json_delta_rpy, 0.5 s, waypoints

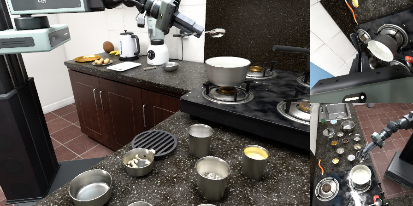R 729 -400 340, 80 -37 -47, -19 60 -78, 6. Camera 527 -1128 429, 6 91 -41, 100 -9 -5

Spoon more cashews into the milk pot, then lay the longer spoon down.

{"arm": {"position": {"x": -13.7, "y": -10.5, "z": -5.0}, "rotation": {"roll": 17.7, "pitch": -5.2, "yaw": -11.0}, "grip": 0.00}}
